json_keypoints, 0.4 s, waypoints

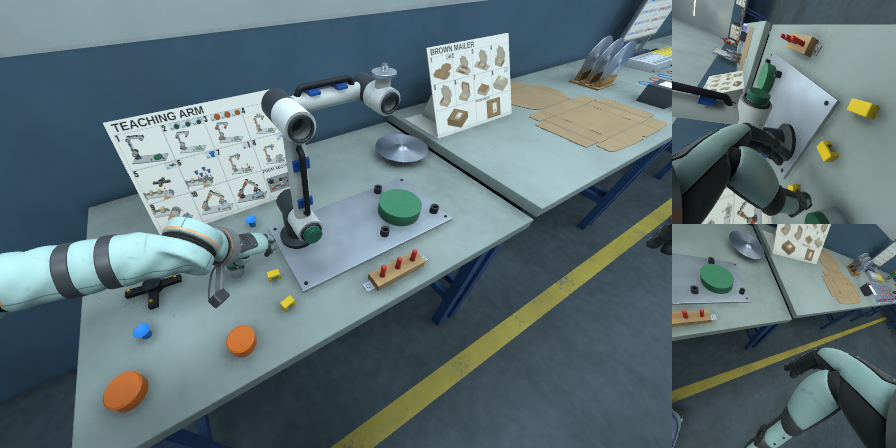R 337 -348 327, -28 19 -94, 78 -53 -34, 81, tips 13 -10 103, 18 89 104, 3 90 105. L 524 174 81, 30 27 -91, -64 77 2, 45, tips 13 -10 105, 18 -68 106, 3 -68 105. Base. Head 0 36. Camera 172 0 553, 69 0 -72, 0 -100 0
{"right": {"points": [370.5, -370.5, 439.8, 298.0, -320.9, 343.8, 375.9, -374.6, 309.8], "thumb": [12.6, -10.4, 103.3], "index": [17.8, 89.0, 104.3], "middle": [3.4, 89.6, 105.3]}, "left": {"points": [488.0, 142.1, 190.4, 503.4, 199.5, 81.2, 544.9, 149.4, 80.1], "thumb": [12.6, -10.4, 104.6], "index": [17.8, -67.8, 105.5], "middle": [3.4, -68.3, 105.4]}, "base": [0.0, 0.0, 0.000], "head": [0.001, 0.628]}

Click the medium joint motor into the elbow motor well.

{"right": {"points": [370.5, -370.1, 439.9, 297.9, -320.6, 343.9, 375.9, -374.4, 310.0], "thumb": [12.6, -10.3, 103.3]}, "left": {"points": [545.2, 237.0, 183.5, 525.7, 262.3, 63.4, 567.5, 212.5, 63.7], "thumb": [12.5, -10.4, 104.1], "index": [17.9, -67.8, 106.1], "middle": [3.5, -67.6, 105.7]}, "base": [0.1, 0.0, 0.000]}
